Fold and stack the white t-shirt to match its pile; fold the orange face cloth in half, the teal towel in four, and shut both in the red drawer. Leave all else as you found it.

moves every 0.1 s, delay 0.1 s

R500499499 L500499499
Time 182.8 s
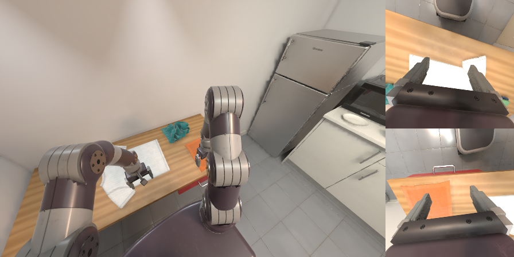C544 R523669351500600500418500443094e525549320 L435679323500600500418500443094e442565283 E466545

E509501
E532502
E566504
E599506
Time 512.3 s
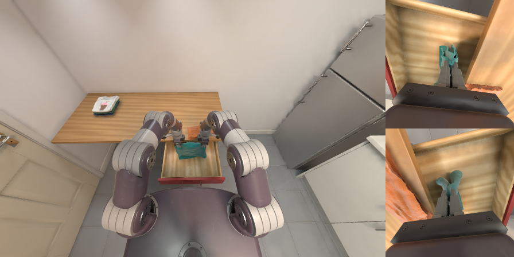C551 R524709371500600500504500400009e534596330 L479709369500600500496500600008e471596327 E500552

R500509498 L500509499
R500510495 L500510496
R500508493 L500508493
R500508491 L500508490
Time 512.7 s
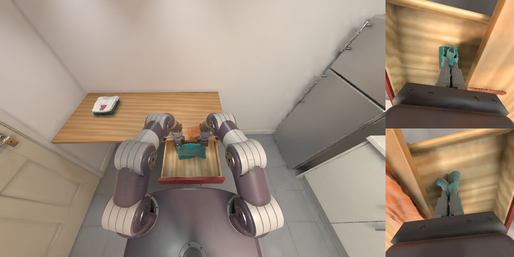C551 R524712370500600500504500400009e534599330 L479712368500600500496500600008e472599328 E500552

R500508490 L500508490
R501509491 L500509492
R501509494 L500509495
R500508497 L500508497
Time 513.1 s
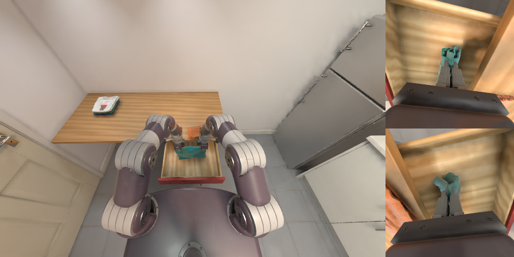C551 R524716367500600500504500400009e534601330 L479716365500600500496500600008e472601328 E500552

R500506499 L500506499
R500503500 L500503499
hold
hold
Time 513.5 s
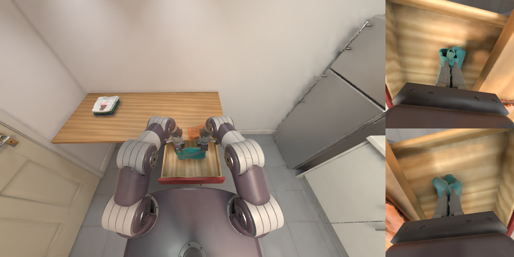C551 R524719367500600500504500400009e534603330 L479719365500600500496500600008e472603328 E500552

hold
R500498495 L500498496
R500498491 L500498492
R500497488 L500498487
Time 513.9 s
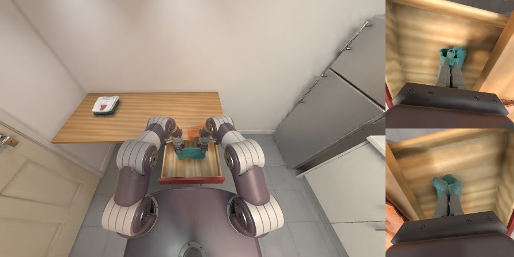C551 R524719365500600500504500400009e533602329 L479719363500600500496500600008e472602327 E500552

R500497485 L500497485
R500497484 L500497484
R500497483 L500497484
R500498483 L500498483
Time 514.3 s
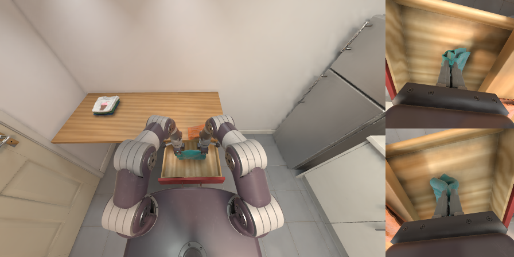C551 R524718359500600500504500400009e533599328 L479718358500600500497500600008e473599326 E500552

R500499483 L500499483
R500500484 L499500483
R500500484 L499500484499500500500
R500500486 L500500487
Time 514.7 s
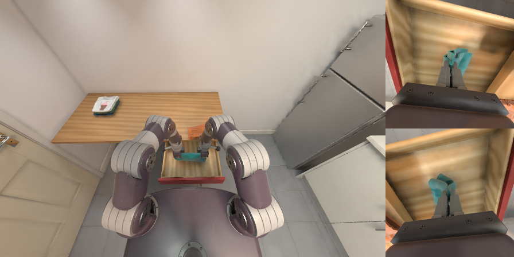C551 R524718353500600500504500400009e532597326 L479718351500600500496500600008e473597324 E500552

R500500489 L500500490
L500499494
R500499498
hold
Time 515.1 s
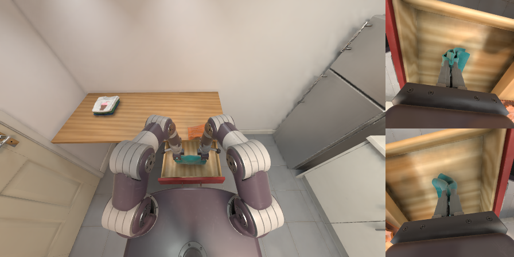C551 R524718350500600500504500400009e532596325 L479718349500600500497500600008e473596323 E500552

hold
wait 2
R500502496 L500502496
R500505492 L500505492
R500508489500500500500 L500508488
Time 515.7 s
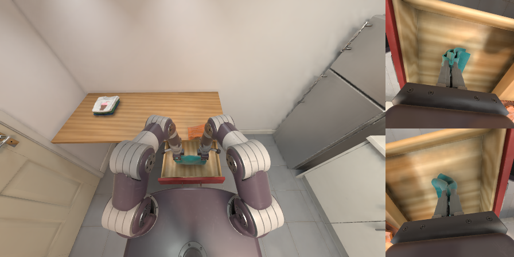C551 R524720348500600500504500400009e531597325 L479720347500600500496500600008e474597323 E500552

R500509487 L500510486
R500510485 L500511485
R500511485 L500511485
R501511485 L500511485500499500500
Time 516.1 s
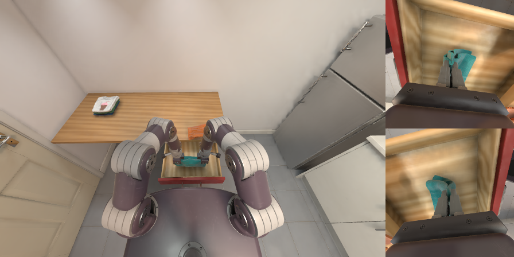C551 R524725343500600500504500400009e530600324 L479725341500600500496500600008e475600323 E500552

R501511485 L499511485
R500511485 L500510486
R500511485 L500510485
R500510485 L500511485
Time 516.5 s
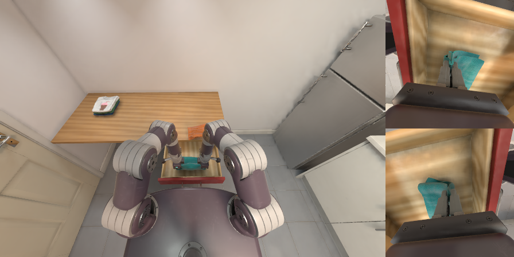C551 R524729338500600500504500400009e529604324 L479729336500600500496500600008e476604322 E500552

R500510485 L500510486
R500508487500500500500 L500508488
R500506491 L500506490
R500503495 L500503494
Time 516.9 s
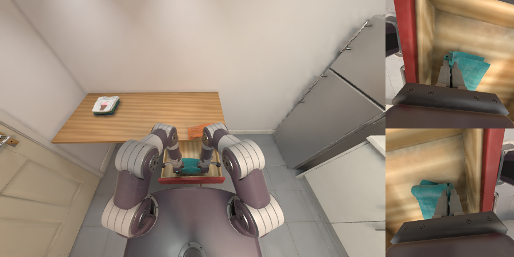C551 R524733333500600500504500400009e528607323 L479733331500600500496500600008e477607321 E500552

hold
hold
hold
R501502498 L499502499
R501505496 L499505498500501500500
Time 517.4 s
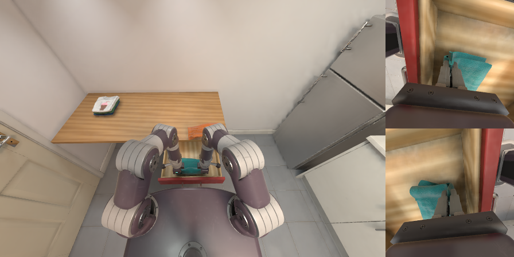C551 R524734333500600500504500400009e528607323 L479734331500600500496500600008e477607321 E500552

R500506496 L500506497
R500505497 L500506497
R500503498
hold
